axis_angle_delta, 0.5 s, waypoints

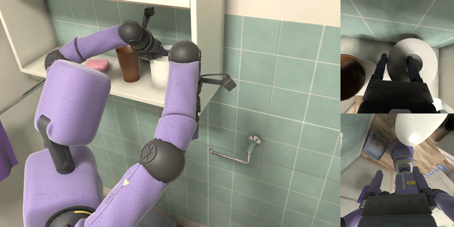R 367 42 1039, 0 0 -100, 0 -100 0, 68. L 400 413 1044, 51 51 -70, 71 -71 0, 45. Camera 172 -545 1542, 20 77 -60, 95 -30 -7

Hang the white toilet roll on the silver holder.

right position: 0.0 0.0 0.0; rotation: 0.75 -0.66 0.03 0.1
left position: 0.0 0.0 0.1; rotation: -0.50 0.85 0.18 0.1; gripper: 3.6
